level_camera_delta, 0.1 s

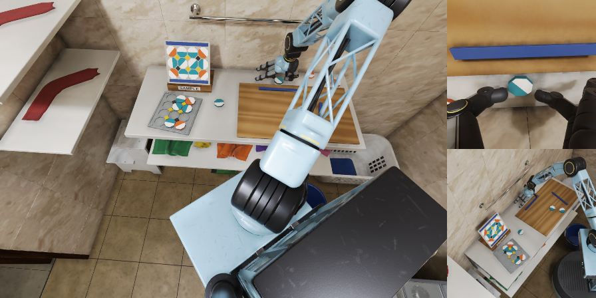R 313 831 910, -1 96 27, -99 -5 14, 48, tips 0 -37 158, 30 124 158, 0 34 160, -30 125 157. Camera 854, 0 88 48, 100 0 0

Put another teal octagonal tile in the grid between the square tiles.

R501511501500501500499t500501500i500502499m500499500r500501500
